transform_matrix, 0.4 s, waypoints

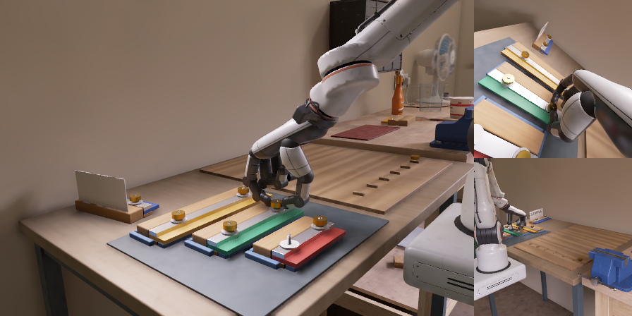R 411 270 34, 0 -1 -100, 100 0 0, 6, tips 19 47 155, 29 85 157, 9 63 99, -14 58 88, -31 57 80. Camera -38 858 317, 67 -71 -24, -73 -68 -4
matrix: 0.001 1.000 -0.002 0.411 1.000 -0.001 -0.009 0.270 -0.009 -0.002 -1.000 0.034; gripper: 0.006; thumb: 0.019 0.047 0.155; index: 0.029 0.085 0.157; middle: 0.009 0.063 0.099; ring: -0.014 0.058 0.088; little: -0.031 0.057 0.080

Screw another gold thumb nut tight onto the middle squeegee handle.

matrix: 0.001 1.000 -0.006 0.411 1.000 -0.001 -0.002 0.270 -0.002 -0.006 -1.000 0.034; gripper: 0.010; thumb: 0.026 0.043 0.154; index: 0.025 0.088 0.156; middle: 0.009 0.063 0.097; ring: -0.014 0.059 0.087; little: -0.030 0.057 0.080
